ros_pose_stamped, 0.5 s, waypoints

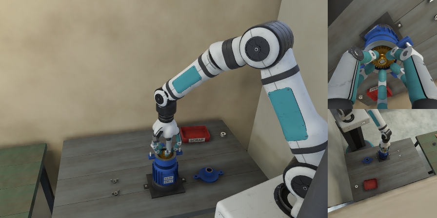R 532 194 202, 0 0 -100, 98 -21 0, 33, tips 0 -24 147, 23 -7 146, 14 20 147, -15 20 147, -23 -7 147. Base. Camera -203 558 890, 77 -37 -52, -43 -90 1
pose: {position: {x: 0.5323, y: 0.1937, z: 0.2019}, orientation: {x: -0.779, y: -0.627, z: -0.001, w: 0.000}}
gripper: {position: 0.0332}
thumb: {thumb_x: 0.0000, thumb_y: -0.0244, thumb_z: 0.1466}
index: {index_x: 0.0232, index_y: -0.0074, index_z: 0.1464}
middle: {middle_x: 0.0143, middle_y: 0.0200, middle_z: 0.1471}
ring: {ring_x: -0.0147, ring_y: 0.0200, ring_z: 0.1469}
little: {little_x: -0.0235, little_y: -0.0073, little_z: 0.1467}
base: {forward: 0.0000, left: 0.0000, turn_left: 0.000}

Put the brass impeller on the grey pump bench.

pose: {position: {x: 0.5324, y: 0.1941, z: 0.1890}, orientation: {x: -0.779, y: -0.627, z: -0.002, w: 0.000}}
gripper: {position: 0.0139}
thumb: {thumb_x: 0.0000, thumb_y: -0.0149, thumb_z: 0.1467}
index: {index_x: 0.0153, index_y: -0.0056, index_z: 0.1465}
middle: {middle_x: 0.0079, middle_y: 0.0112, middle_z: 0.1463}
ring: {ring_x: -0.0082, ring_y: 0.0117, ring_z: 0.1465}
little: {little_x: -0.0146, little_y: -0.0045, little_z: 0.1468}
base: {forward: 0.0001, left: 0.0001, turn_left: 0.000}
